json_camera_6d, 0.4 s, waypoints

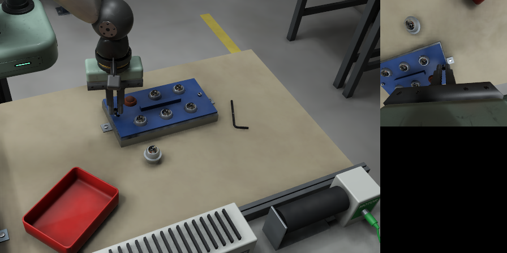R -162 -41 978, -9 70 71, -97 9 -21, 8. Camera 751, 9 -69 -71
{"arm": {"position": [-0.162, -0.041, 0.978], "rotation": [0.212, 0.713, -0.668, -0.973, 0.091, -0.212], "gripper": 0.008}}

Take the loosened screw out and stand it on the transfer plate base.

{"arm": {"position": [-0.179, -0.006, 0.963], "rotation": [-0.587, 0.541, -0.602, -0.804, -0.474, 0.358], "gripper": 0.000}}
